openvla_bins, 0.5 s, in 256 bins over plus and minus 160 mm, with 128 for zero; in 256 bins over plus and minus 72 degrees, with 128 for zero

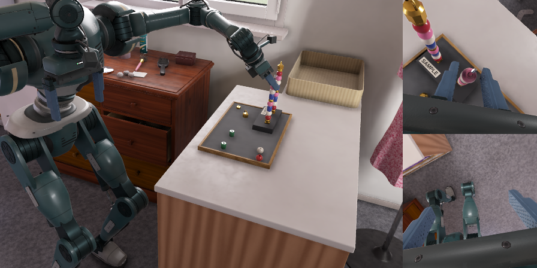R -278 -65 819, -5 85 52, -57 40 -72, 110. L 253 -174 1269, 59 62 51, 19 51 -84, 33. Base. Camera 685, 5 -85 -52

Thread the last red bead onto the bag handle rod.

128 128 128 128 128 128 255 107 129 121 128 127 128 77 128 128 128
